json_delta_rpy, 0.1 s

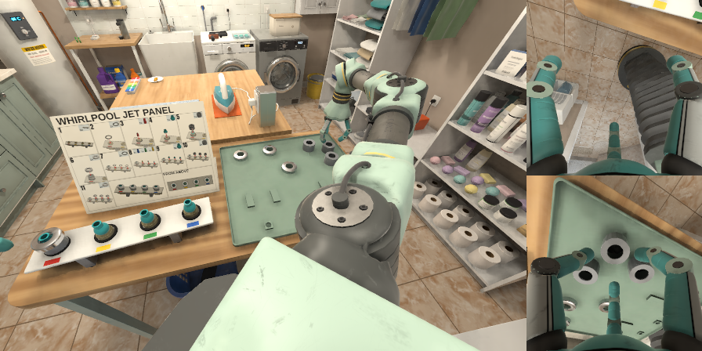R 190 -813 80, 0 1 -100, -64 76 1, 63, tips 0 -39 146, 34 20 147, -34 20 147. L 483 87 261, 0 0 -100, 0 -100 0, 142, tips 0 82 147, 71 -41 147, -71 -41 147. Base. Head -59 45. Camera 66 -74 558, 36 -61 -71, -86 -51 0

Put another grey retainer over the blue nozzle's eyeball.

{}
